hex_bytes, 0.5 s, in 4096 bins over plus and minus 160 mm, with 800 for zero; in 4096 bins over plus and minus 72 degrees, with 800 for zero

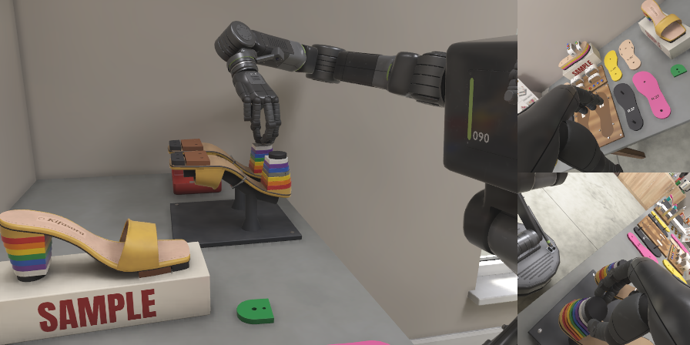R 12 173 922, 1 100 -2, 48 -2 -88, 29, tips 15 21 124, 24 65 126, 6 64 125, -10 41 60, -21 40 54. L 272 28 382, 0 100 0, 94 0 33, 96, tips 15 12 123, 21 -106 124, 4 -106 125, -13 -107 122, -28 -104 102. Base. Camera 343, 0 27 96, 100 -1 0

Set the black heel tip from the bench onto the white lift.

80580381F8017FE81DD987F58148008008008008008008008008008008008008007FF8057FF800800800000800800800800800800800800800800800800800800800800800800
